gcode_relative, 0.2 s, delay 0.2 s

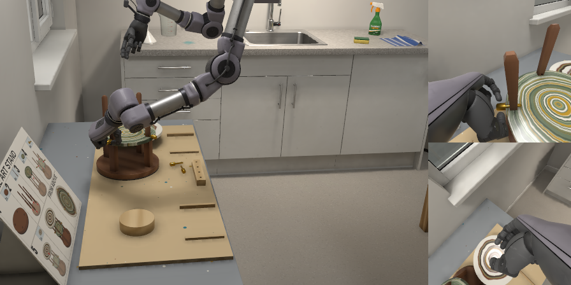R 430 -187 1144, 22 73 -65, 34 -68 -65, 27, tips 16 26 124, 22 68 126, 5 67 125, -11 40 66, -27 38 59. L 496 243 939, -19 -37 -91, -97 24 11, 12, tips 15 -27 108, 22 -64 110, 5 -44 66, -12 -42 59, -27 -39 54. Base. Camera 405 1841 1629, -15 -91 -39, -99 15 3

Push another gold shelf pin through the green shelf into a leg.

T1 G91 G1 X0.0 Y0.0 Z0.0 A0.0 B0.0 C0.0 S26.8
T2 G91 G1 X9.8 Y17.3 Z0.8 A0.0 B0.0 C0.0 S11.5
T2 M100 (middle) 0.0 -0.2 1.4
T2 M100 (little) -0.5 -0.2 1.2
